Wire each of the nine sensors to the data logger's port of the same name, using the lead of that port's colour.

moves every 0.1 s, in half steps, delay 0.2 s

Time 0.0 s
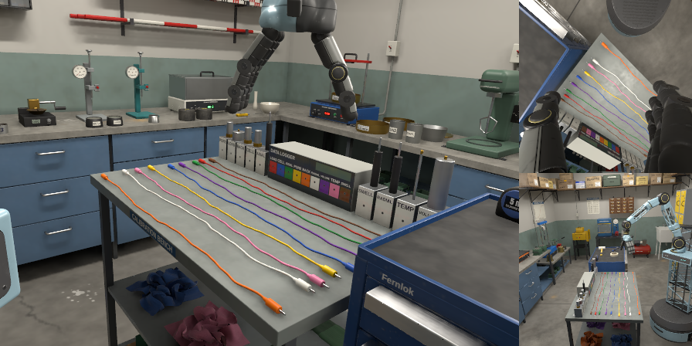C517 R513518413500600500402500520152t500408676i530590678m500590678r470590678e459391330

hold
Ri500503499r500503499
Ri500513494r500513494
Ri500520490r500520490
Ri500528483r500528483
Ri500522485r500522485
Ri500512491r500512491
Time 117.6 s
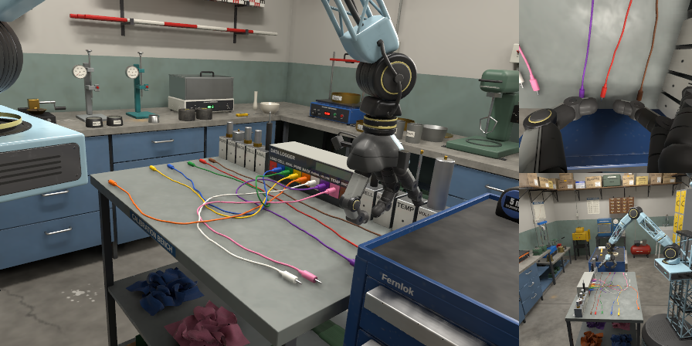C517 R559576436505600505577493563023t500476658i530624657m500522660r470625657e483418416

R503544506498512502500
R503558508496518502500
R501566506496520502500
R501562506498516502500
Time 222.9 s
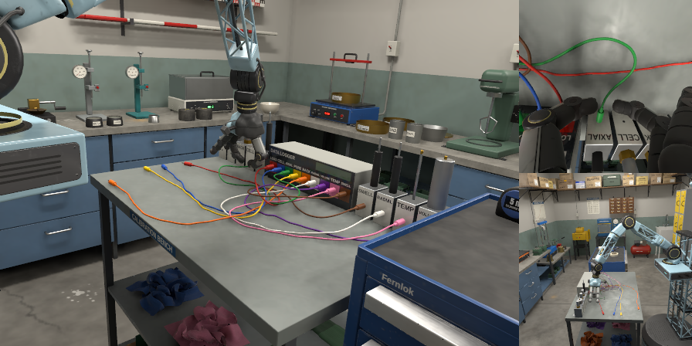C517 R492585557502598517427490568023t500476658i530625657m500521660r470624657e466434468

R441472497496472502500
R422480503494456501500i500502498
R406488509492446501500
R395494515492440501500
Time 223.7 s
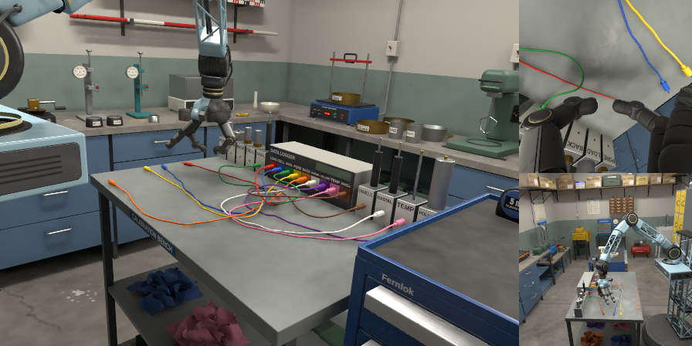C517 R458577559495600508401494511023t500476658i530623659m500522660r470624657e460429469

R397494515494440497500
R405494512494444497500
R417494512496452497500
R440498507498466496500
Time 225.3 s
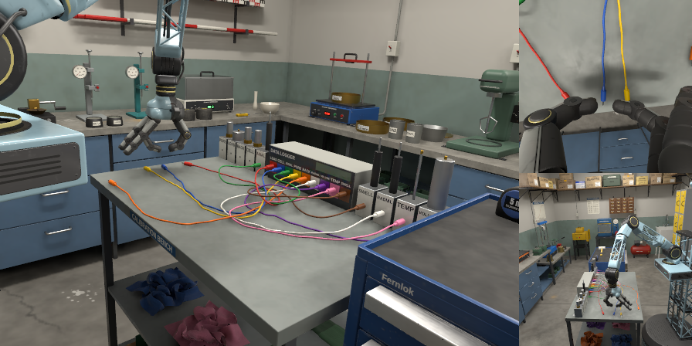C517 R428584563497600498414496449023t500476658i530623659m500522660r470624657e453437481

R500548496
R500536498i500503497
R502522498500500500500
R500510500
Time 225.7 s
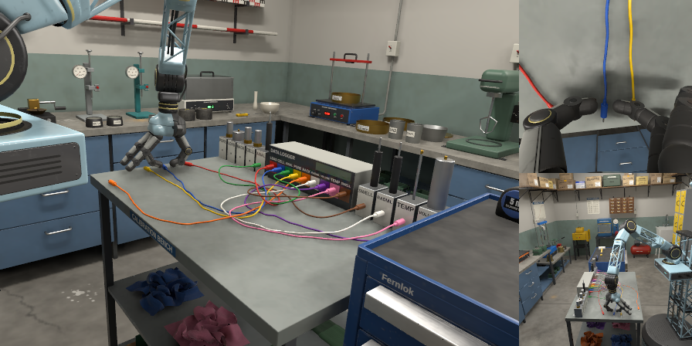C517 R428595562496600497414495449023t500476658i530623659m500522660r470624657e454444485

hold
hold
R500498500t500503500i500502498m500497500
R500494498t500505500m500495500
hold
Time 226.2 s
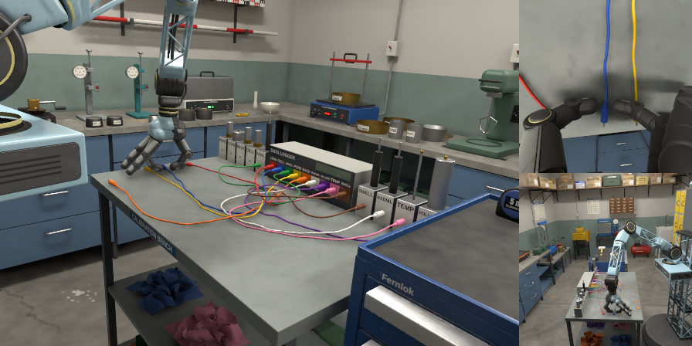C517 R429596562496600497414495449022t500476657i530622659m500522660r470624657e454444486

Rt500504500m500495500
Rt500503500m500495500
Rt500503500m500495500
Rt500503500m500495500
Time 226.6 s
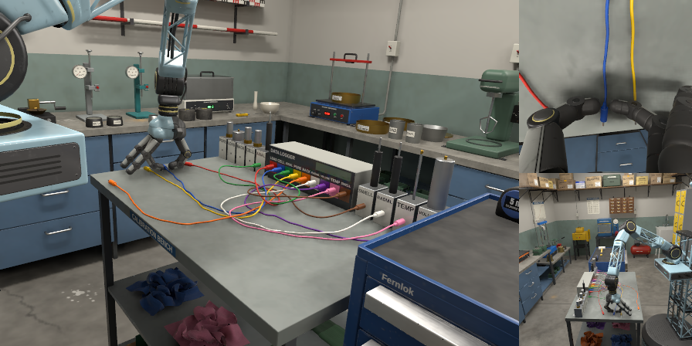C517 R429595562496600497414495449012t500481658i530621660m500516660r470624657e454444485

Rt500504500m500495500
Rt500504500m500495500
Rt500504500m500496500
Rt500504500
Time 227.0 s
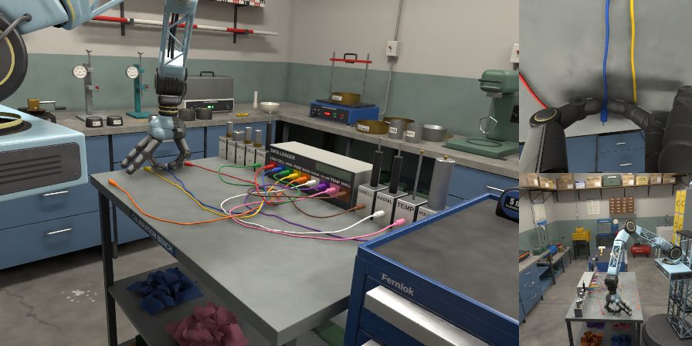C517 R429595562496600497414495449003t500484658i530621660m500510660r470624657e454444485

R500498500t500500499m500499499
R500492500t500501498i500502498m500496497r500498502
R500484500t500502498i500499501m500494496r500493506
R500474500t500503498i500496503m500494497
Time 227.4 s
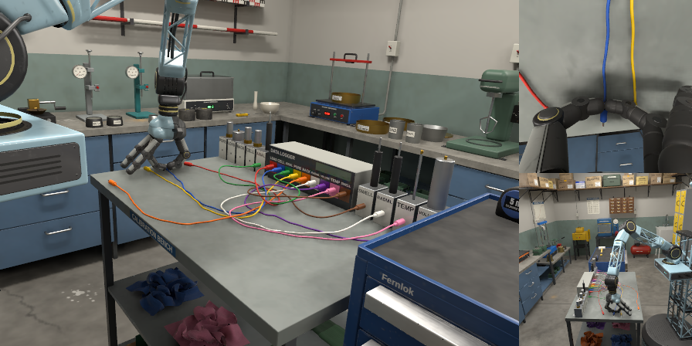C517 R429595562496600497414495449000t500486658i530621660m500508660r470624657e454443485

R500470500t500504498i500494505m500493497r500492506
R500478500i500493505m500493496r500492506
Rt500505498i500492506m500492496r500492506
Ri500493505r500492505
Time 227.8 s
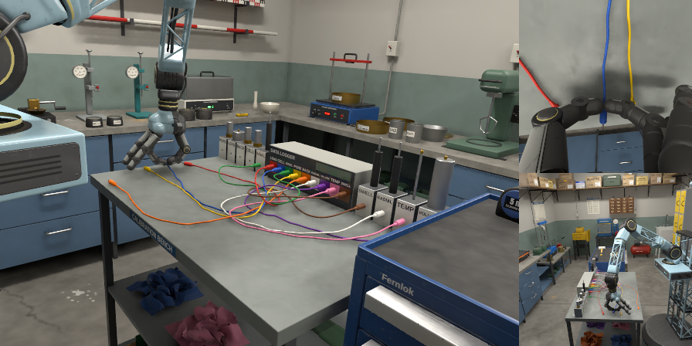C517 R428590562496600498414495449000t500486658i530617664m500507660r470616664e454440483

Ri500493505r500492505
R502498500t500504498m500493496r500492505
R502490500498502502500i500498501m500494496r500492505
R506478499498506502500t500503498i500501499r500493504
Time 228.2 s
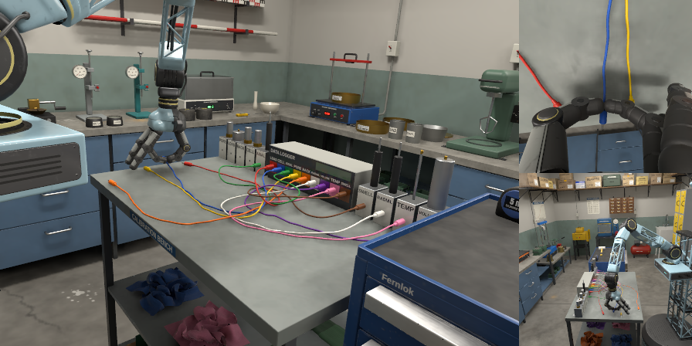C517 R428589562496600497414495449000t500486658i530608670m500507660r470607670e454440483

R516466498498516502500m500495497r500496502
R526460497498526502500i500499500r500499500
R542462497498538504500
R556470495496548502500t500502499r500501499
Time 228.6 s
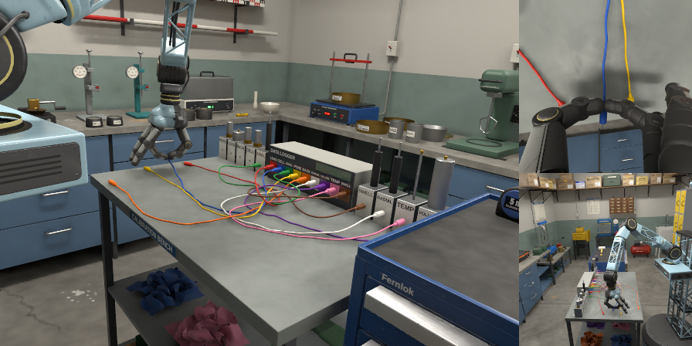C517 R431584562494600497411493456000t500486658i530608670m500507660r470599675e455437480

R566480494496556502500i500497501r500502499
R568490494498560500500m500496498r500503498
R574496493498562500500r500503498
R572498493498560500500i500501500
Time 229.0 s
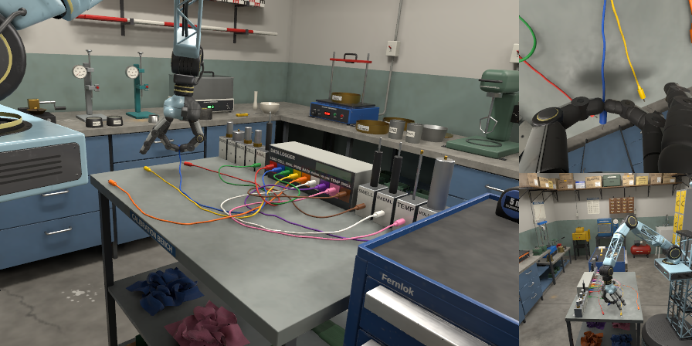C517 R442579561491600498401491491000t500486658i530604672m500507660r470600674e458434475

R572502493498560502500r500502499
R574506493498560500500m500496497r500502499
R574514493498560500500
R568520498498556502500
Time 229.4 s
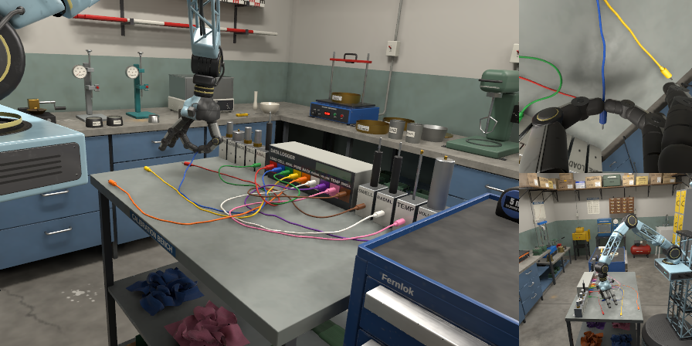C517 R458579559490599501407490535000t500486658i530604672m500507660r470603672e460433472

R567526504498546502500
R564530512498534502500i500501499
R551532518498520504500
R541528523498508504500
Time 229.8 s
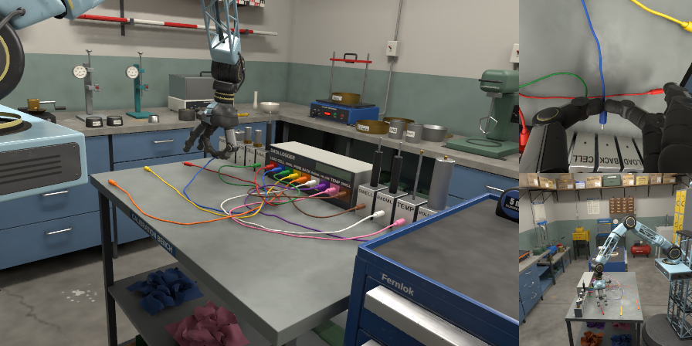C517 R472583559489599503427490567000t500486658i530604672m500507660r470604671e465438473

R530520518498502504500
R518512514
R509504507
hold
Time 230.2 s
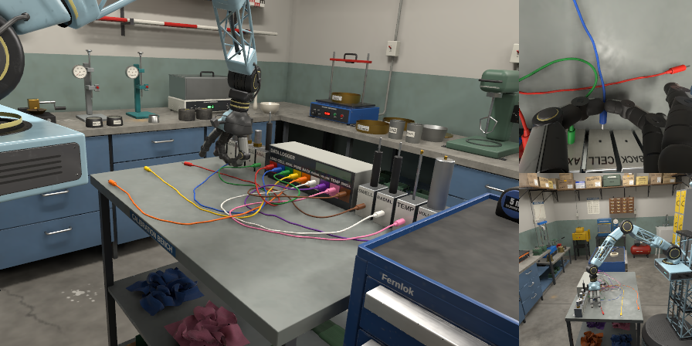C517 R480588564485599502432488572000t500486658i530605671m500507660r470604671e469446476

hold
R509498505
R516496512
R520496516
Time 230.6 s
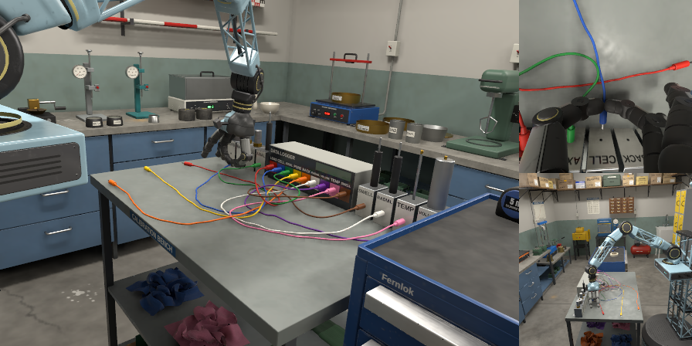C517 R481589564486599502431488572000t500486658i530605671m500508660r470604671e469447476

R520496516
R516502512
R509508509
R505510507
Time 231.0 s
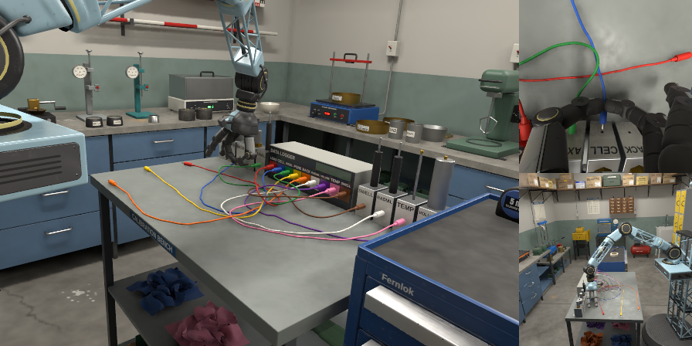C517 R485588567486599502431488572000t500486658i530605671m500508660r470604671e470450477

R505506507
R505504505
R504502503502500498500
R502496504509500491500
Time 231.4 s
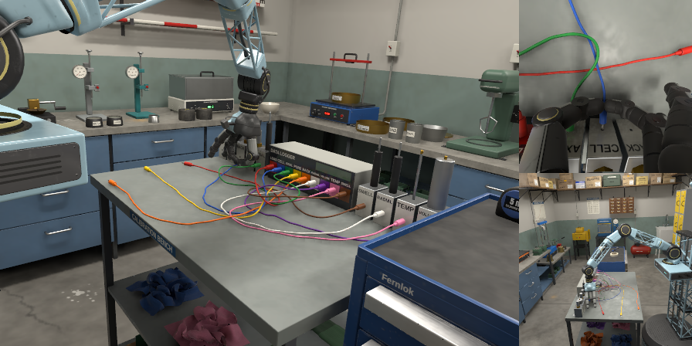C517 R486590569486599502431488572000t500486658i530605671m500507660r470604671e471452478

R502492504516498482500
R500490504521496477500
R500490504521496477500
R498492504514498486500
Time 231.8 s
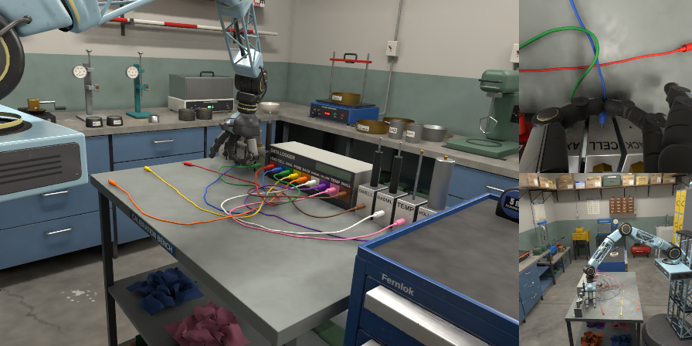C517 R487589570494599510430489570000t500486658i530605671m500508660r470604671e467445477

R500496502
hold
hold
R502498504t500504497m500495497r500501500
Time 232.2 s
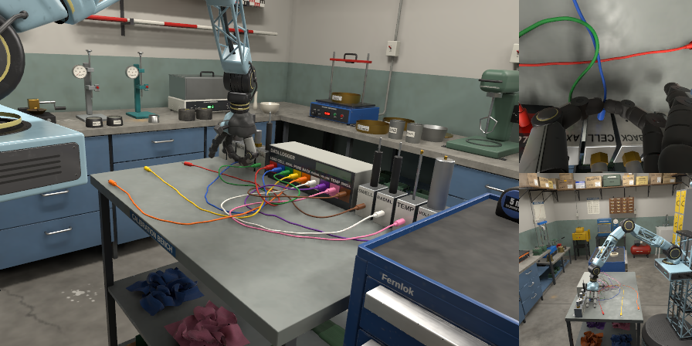C517 R487588570502598518428489569000t500485659i530605671m500507660r470604671e464441477

R507498505t500506496i500497502m500492496r500498501
R509498507i500494503r500494503
R509498509i500493504r500493503
R511498511i500494503r500494503
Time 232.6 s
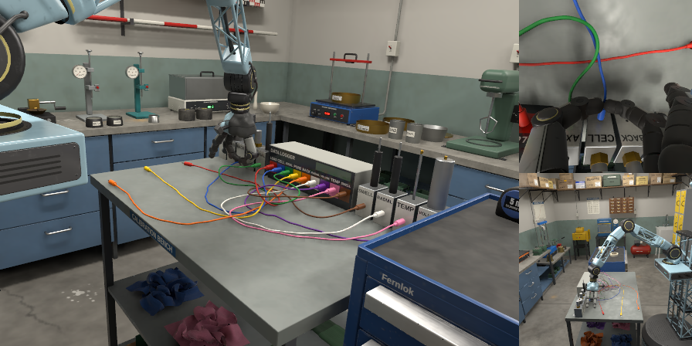C517 R487588571502598518428489569000t500485659i530604672m500507660r470604672e464441477

R514496512i500495502r500495502
R513498510
R511496511
R514496512
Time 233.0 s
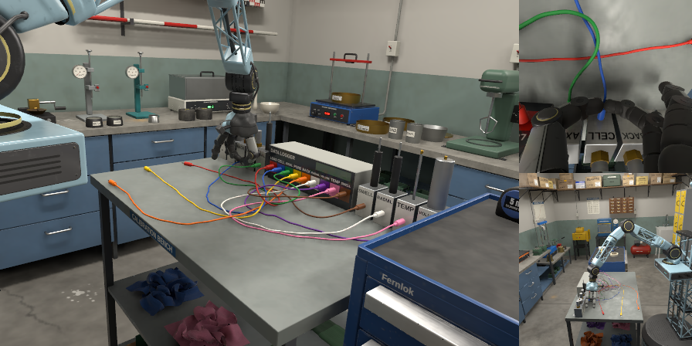C517 R488588571502598517428489569000t500485659i530596676m500507660r470596675e464442477

hold
hold
R509496509t500505497i500502499m500494497r500503499
R504496503t500499498i500513493m500502499r500512494
R496496498500498500500t500493500i500519490m500511500r500522488
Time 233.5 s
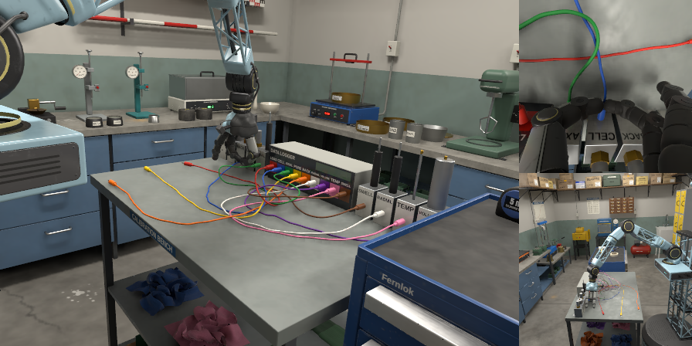C517 R488588571502598517428489569000t500485659i530595676m500507660r470595675e464442477

R489496491t500491500i500523486m500514500r500521487
R484496486t500491501i500518487m500512501r500516489
R482494486t500495499r500510491
R484488488t500498499i500505495
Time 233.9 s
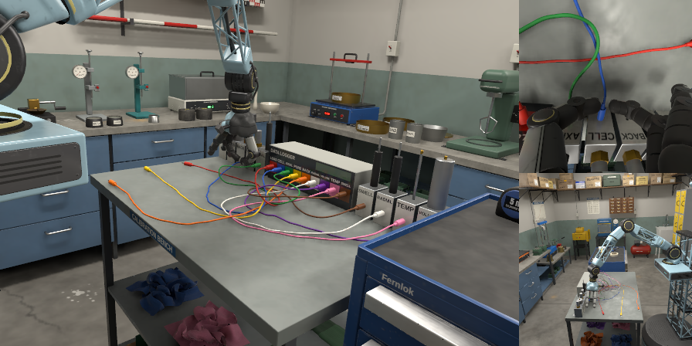C517 R487588570502598518428489568018t500478659i530620662m500519660r470618663e464440476

R486482488i500504496
R484474488500496500500i500505496r500505496
R479468491500492500500i500503497r500505496
R473468495498480500500i500504496
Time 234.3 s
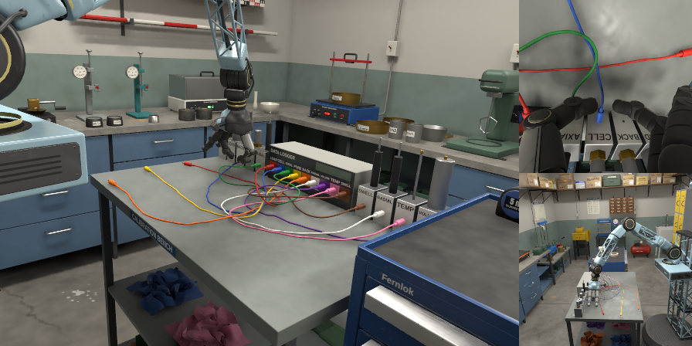C517 R483584567502598518427489568023t500476658i530622660m500521660r470620661e462436474

R468476498496466500500i500501499
R464484504494452501500
R461492511494442501500
R460496515494438501500
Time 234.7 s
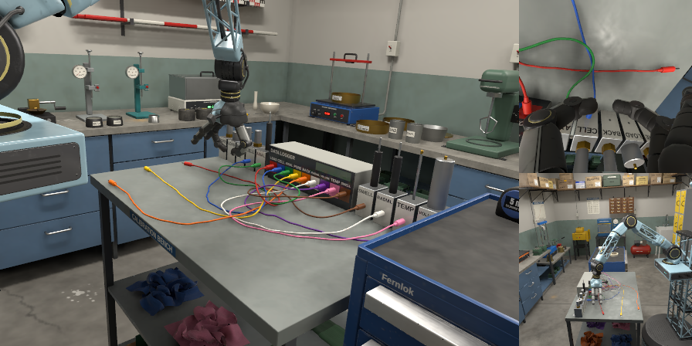C517 R477579567498599516413491549023t500475658i530625657m500521660r470624657e463434471

R460496515494436499500
R458494515494436499500
R458494515496436498500
R460496515496438498500
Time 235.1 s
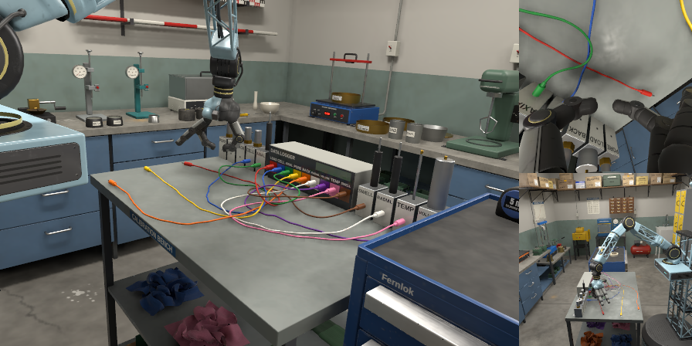C517 R468578570493599509400493505023t500475658i530625657m500521660r470625657e466438472

R459498513496438497500
R458496515496436497500
R458496515498436496500
R458494515497438494500
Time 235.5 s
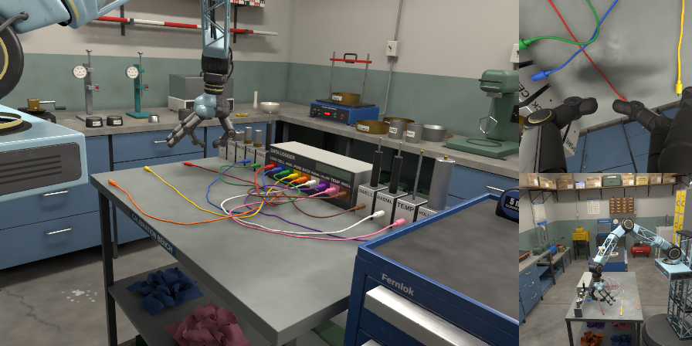C517 R459577573493600502409495459023t500475658i530625657m500521660r470625657e467443475

R457496513497438494500
R459496513499442494500
R469498510500450496500
R477496509500464498500
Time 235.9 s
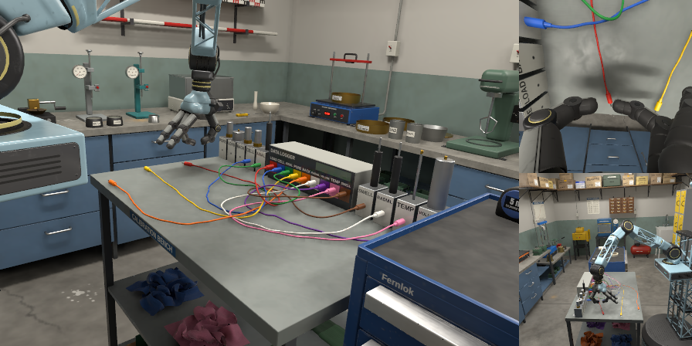C517 R450576576497600498436497423023t500475658i530625657m500521660r470625657e465446479

R483498506500476498500
hold
hold
R502500500500500500500
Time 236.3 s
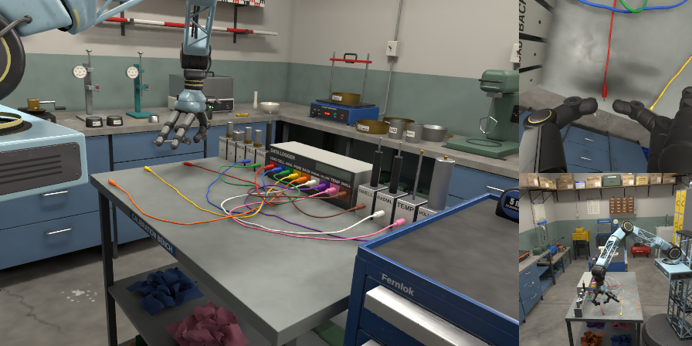C517 R447576577499600498452498412023t500475658i530625657m500521660r470625657e464447481

hold
hold
R500510498
R502524498
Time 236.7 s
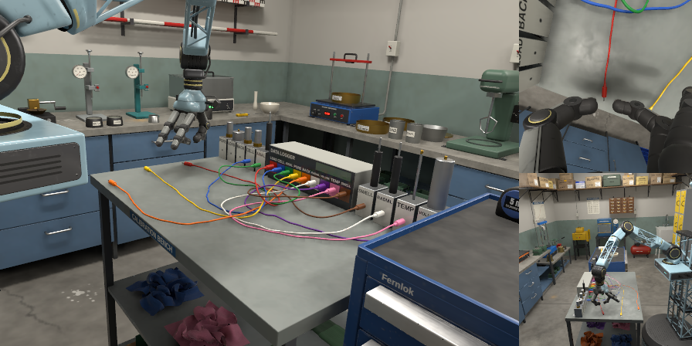C517 R447576577499600498452498412023t500475658i530625657m500521660r470625657e464447481

R504544498
R506556497
R505564495
R503562496e513538510
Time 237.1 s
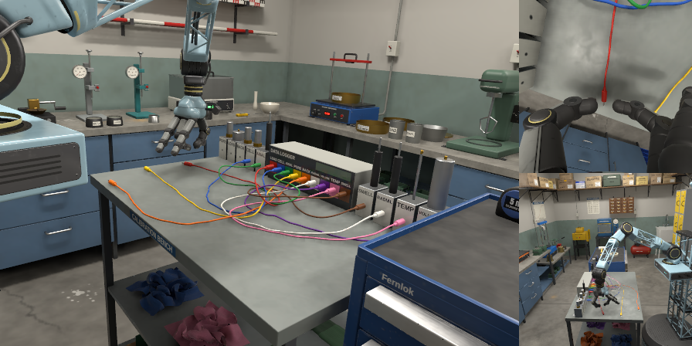C517 R447584577499600498452497412023t500475658i530625657m500521660r470625657e465451483

R502550498e511532509
R502536498e505522507
R502520500e500510504
R500510500e500506502
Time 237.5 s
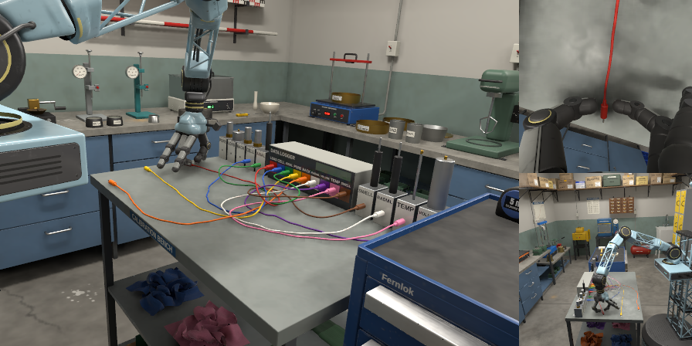C517 R448595576499600498452497412023t500475658i530625657m500521660r470625657e466458485

Re500502500
hold
Rt500500501
hold
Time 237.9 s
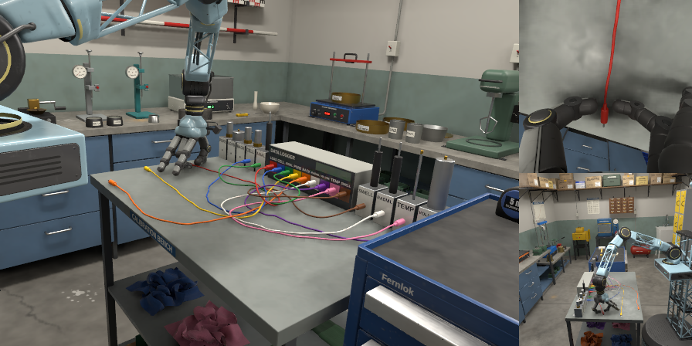C517 R448596576499600498452498412022t500476658i530625657m500521660r470625657e466459486

Rt500501501m500498500
R500498498t500505500m500495500
R500494498
Rm500495500
Rt500504500m500495500
Rm500495500
Rt500503500m500495500
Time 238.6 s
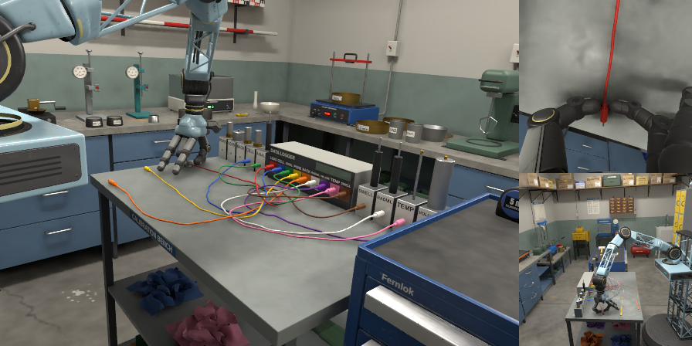C517 R448595576499600498452498412013t500480658i530625657m500516660r470625657e466458485

Rt500504500m500495500
Rt500504500m500495500
Rt500505500m500496500
Rt500505500
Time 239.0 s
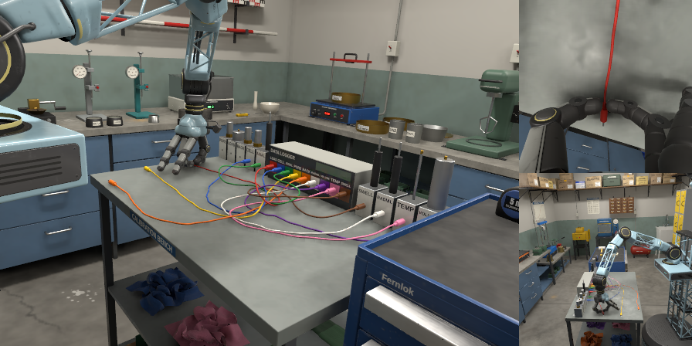C517 R448595576499600498452498412003t500484658i530625657m500510660r470625657e466458485

Rt500500499m500498499
R500498500t500502498i500497503m500494497r500498501
R500492500t500503497i500493506m500493496r500495504
R500484500i500493506r500493506
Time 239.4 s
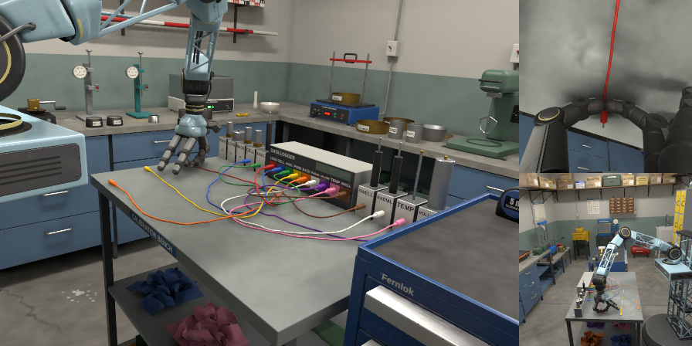C517 R448595576499600498452498412000t500486658i530625657m500508661r470624657e466458485

R500474500i500493506m500493496r500492506
R500470500t500504498i500492506m500492496r500492506
R500478500t500505497i500492506m500491495r500492506
Rr500492505
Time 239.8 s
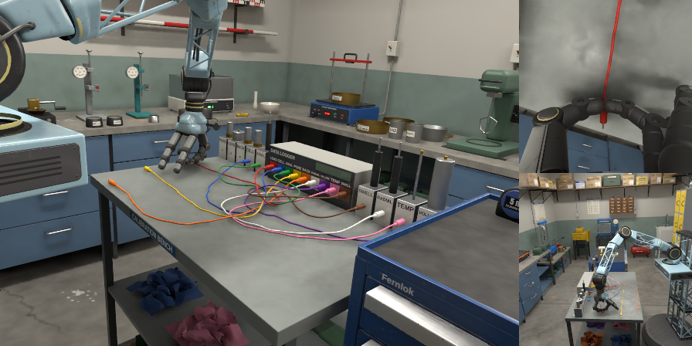C517 R448591576499600498452498412000t500486658i530617664m500508660r470616664e466455484

Ri500494504r500492505
Ri500495503r500492505
R500498500500502502500m500492495r500492505
R500488500498504502500t500504498i500496502m500493496r500492505
